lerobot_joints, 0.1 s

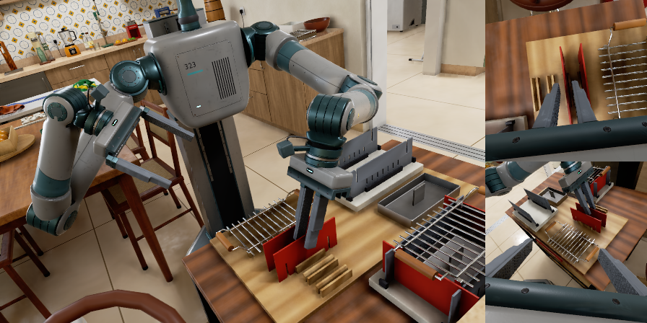R joints 28 48 10 142 -85 94 29, 451 -237 1010, 40 66 -63, 62 -70 -34, 128. L joints 70 8 -60 75 72 -89 -28, 690 -78 845, 3 -36 -93, -100 -7 0, 24. Torso joints 616. Camera 1137 -343 1332, -82 31 -48, 45 87 -20
{"right_j1.pos": 27.9, "right_j2.pos": 48.2, "right_j3.pos": 9.9, "right_j4.pos": 142.0, "right_j5.pos": -85.2, "right_j6.pos": 93.9, "right_j7.pos": 28.8, "right_grip.pos": 100, "left_j1.pos": 69.6, "left_j2.pos": 8.3, "left_j3.pos": -60.4, "left_j4.pos": 75.0, "left_j5.pos": 72.3, "left_j6.pos": -89.3, "left_j7.pos": -27.7, "left_grip.pos": 19, "t1.pos": 615.6}

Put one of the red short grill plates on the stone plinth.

{"right_j1.pos": 27.8, "right_j2.pos": 48.2, "right_j3.pos": 10.0, "right_j4.pos": 142.0, "right_j5.pos": -85.2, "right_j6.pos": 93.9, "right_j7.pos": 28.8, "right_grip.pos": 100, "left_j1.pos": 68.8, "left_j2.pos": 8.4, "left_j3.pos": -60.7, "left_j4.pos": 74.9, "left_j5.pos": 71.8, "left_j6.pos": -88.5, "left_j7.pos": -28.1, "left_grip.pos": 19, "t1.pos": 615.7}
